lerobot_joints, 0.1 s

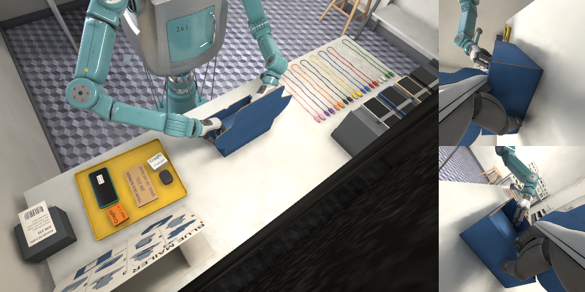R joints 56 45 -65 96 95 -46 -66, 492 -111 51, 24 20 -95, -5 98 20, 4, tips 15 35 124, 21 54 126, 4 55 125. L joints 16 26 -23 107 56 -49 -77, 493 112 19, 60 -13 -79, -4 98 -19, 6, tips 12 -34 124, 21 -54 125, 4 -56 126. Torso joints 265. Base. Camera 892 -429 890, -38 32 -87, 56 83 6
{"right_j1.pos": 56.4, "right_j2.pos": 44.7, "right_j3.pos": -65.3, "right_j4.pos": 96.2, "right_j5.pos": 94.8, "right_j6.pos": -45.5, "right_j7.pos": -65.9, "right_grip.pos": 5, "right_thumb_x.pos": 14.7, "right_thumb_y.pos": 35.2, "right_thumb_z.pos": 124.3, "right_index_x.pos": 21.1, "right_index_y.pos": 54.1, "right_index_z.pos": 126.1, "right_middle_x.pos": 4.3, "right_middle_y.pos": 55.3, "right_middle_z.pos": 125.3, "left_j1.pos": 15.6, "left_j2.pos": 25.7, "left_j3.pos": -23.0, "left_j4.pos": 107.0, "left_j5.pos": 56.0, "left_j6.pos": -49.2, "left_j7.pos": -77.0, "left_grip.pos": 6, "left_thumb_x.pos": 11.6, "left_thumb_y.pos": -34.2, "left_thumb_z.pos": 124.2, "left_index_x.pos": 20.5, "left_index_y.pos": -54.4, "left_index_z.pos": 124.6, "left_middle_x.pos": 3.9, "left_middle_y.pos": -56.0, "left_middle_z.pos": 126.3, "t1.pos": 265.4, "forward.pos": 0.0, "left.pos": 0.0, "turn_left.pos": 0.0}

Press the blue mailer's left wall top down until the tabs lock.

{"right_j1.pos": 56.3, "right_j2.pos": 44.7, "right_j3.pos": -65.4, "right_j4.pos": 96.1, "right_j5.pos": 94.8, "right_j6.pos": -45.6, "right_j7.pos": -66.0, "right_grip.pos": 6, "right_thumb_x.pos": 14.5, "right_thumb_y.pos": 34.7, "right_thumb_z.pos": 124.2, "right_index_x.pos": 20.4, "right_index_y.pos": 55.1, "right_index_z.pos": 126.1, "right_middle_x.pos": 4.3, "right_middle_y.pos": 56.8, "right_middle_z.pos": 125.3, "left_j1.pos": 15.6, "left_j2.pos": 26.7, "left_j3.pos": -23.0, "left_j4.pos": 106.8, "left_j5.pos": 58.3, "left_j6.pos": -48.4, "left_j7.pos": -79.4, "left_grip.pos": 8, "left_thumb_x.pos": 11.6, "left_thumb_y.pos": -32.7, "left_thumb_z.pos": 124.2, "left_index_x.pos": 20.5, "left_index_y.pos": -55.4, "left_index_z.pos": 124.7, "left_middle_x.pos": 3.9, "left_middle_y.pos": -57.5, "left_middle_z.pos": 126.3, "t1.pos": 264.7, "forward.pos": 0.0, "left.pos": 0.1, "turn_left.pos": 0.0}
